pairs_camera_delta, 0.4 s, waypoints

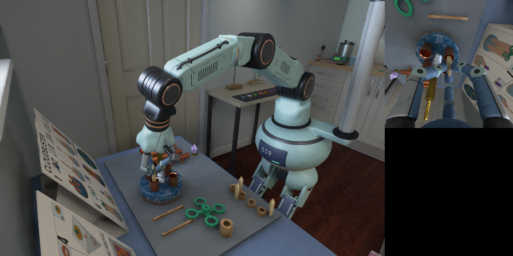R -109 111 657, -15 79 59, -98 -7 -17, 9, tips 0 -12 146, 12 6 146, -10 6 146. Base. Camera 509, 1 -90 -43

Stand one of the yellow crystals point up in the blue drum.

position x=+0 y=+9 z=+4 grip=-9 thumb thumb_x=+0 thumb_y=+3 thumb_z=-1 index index_x=-4 index_y=-2 index_z=-1 middle middle_x=+2 middle_y=-3 middle_z=-1
